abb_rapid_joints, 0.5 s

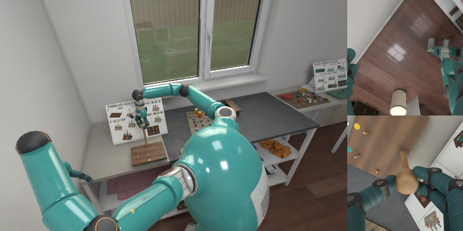R joints 114 45 -74 81 99 -93 67, 551 -70 197, 3 0 -100, 99 -10 3, 19, tips 0 -18 144, 12 18 146, -12 18 146. L joints 68 129 -29 101 -55 105 -79, 315 484 359, 0 0 -100, 0 -100 0, 126, tips 0 75 145, 12 -74 147, -12 -74 147. Torso joints 431. Base. Camera -195 528 892, 52 -65 -56, -80 -60 -6
T_ROB_R: MoveAbsJ [114.4,45.3,-74.4,81.2,98.5,-93.3,66.8], vmax, fine, tool0;
T_ROB_R: g_MoveTo 18.6;
T_ROB_R: Set_thumb [0.0,-17.8,144.2];
T_ROB_R: Set_index [11.5,17.8,145.8];
T_ROB_R: Set_middle [-11.5,17.9,145.8];
T_ROB_L: MoveAbsJ [68.1,128.6,-29.5,100.9,-54.7,105.4,-79.4], vmax, fine, tool0;
T_ROB_L: g_MoveTo 126.1;
T_ROB_L: Set_thumb [0.0,75.1,145.5];
T_ROB_L: Set_index [11.5,-74.1,146.5];
T_ROB_L: Set_middle [-11.5,-74.1,146.5];
Set_torso [430.6];
Set_base [0.0,0.0,0.0];

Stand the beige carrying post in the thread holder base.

T_ROB_R: MoveAbsJ [117.8,44.2,-79.3,78.7,101.5,-92.6,129.3], vmax, fine, tool0;
T_ROB_R: g_MoveTo 4.0;
T_ROB_R: Set_thumb [0.0,16.0,124.6];
T_ROB_R: Set_index [11.5,-9.5,132.5];
T_ROB_R: Set_middle [-11.5,-10.9,131.8];
T_ROB_L: MoveAbsJ [68.1,128.6,-29.3,100.9,-54.6,105.4,-79.4], vmax, fine, tool0;
Set_base [-0.1,-0.2,0.0];
